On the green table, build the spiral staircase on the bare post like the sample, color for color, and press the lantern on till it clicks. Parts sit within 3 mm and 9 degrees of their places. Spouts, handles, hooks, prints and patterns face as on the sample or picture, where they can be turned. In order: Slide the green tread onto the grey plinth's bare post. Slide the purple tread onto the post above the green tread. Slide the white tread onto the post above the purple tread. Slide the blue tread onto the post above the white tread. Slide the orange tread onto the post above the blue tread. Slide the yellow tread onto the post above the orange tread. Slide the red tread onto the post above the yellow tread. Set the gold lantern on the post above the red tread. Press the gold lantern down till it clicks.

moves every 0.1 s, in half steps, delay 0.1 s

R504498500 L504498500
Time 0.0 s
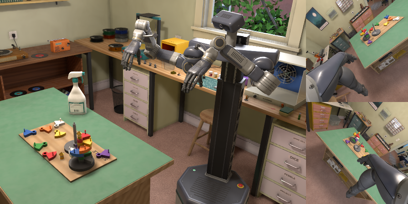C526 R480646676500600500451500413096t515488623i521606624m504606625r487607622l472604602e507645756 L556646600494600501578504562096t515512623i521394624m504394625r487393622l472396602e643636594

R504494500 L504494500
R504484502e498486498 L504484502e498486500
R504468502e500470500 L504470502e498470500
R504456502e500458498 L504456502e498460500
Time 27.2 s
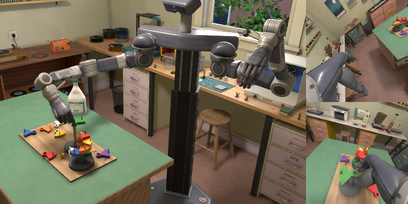C526 R413686578534592519549500413008t515530624i515563625m507545563r490543556l478541551e421643653 L604616546494600500564504577096t515512623i521394624m504394625r487393622l472396602e657633583

R502522502
R502544502
R500560502
R500572502
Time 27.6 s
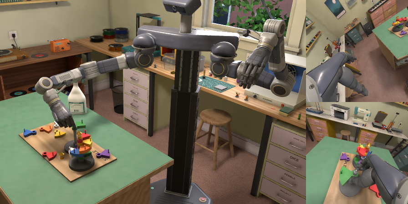C526 R413694578534592519549500413008t515530624i515563625m507545563r490543556l478541551e422646653 L604616546494600500564504577096t515512623i521394624m504394625r487393622l472396602e657633583

R502576502e511526487
R502564502
R500544502
R502524502
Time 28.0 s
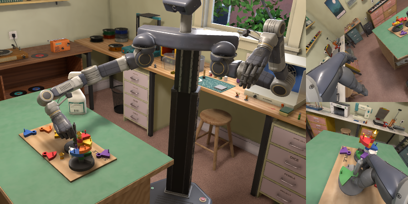C526 R413709578534592519549500413008t515530624i515563625m507545563r490543556l478541551e424652650 L604616546494600500564504577096t515512623i521394624m504394625r487393622l472396602e657633584

R502510502t502515495i503485495
Rt501505499i501495499
R502500502t500499500i500501500
R502500502t500498500i500502500
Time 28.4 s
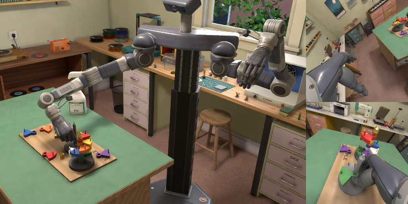C526 R413711578534592519549500413011t515529624i515565625m507545563r490543556l478541551e425654650 L604616546494600500564504577096t515512623i521394624m504394625r487393622l472396602e657633584

Rt500497500i500503500
Rt500496500i500504500
Rt500493500i500507500m500499505r500498504l500499502
Rm500500506r500499503l500498505
Rm500500506r500498507l500499504
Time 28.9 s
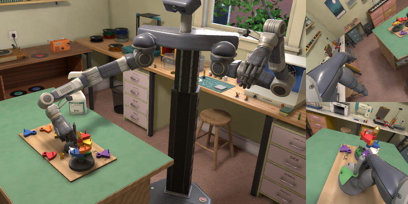C526 R413711578534592519549500413018t515524624i515570625m507544565r490542558l478541552e425654650 L604616546494600500564504577096t515512623i521394624m504394625r487393622l472396602e657633584

R500496500m499500506r500500504
R496484498m499499505r500500504l501500502
R490468495r500500502
R482448493m500500502r500500502
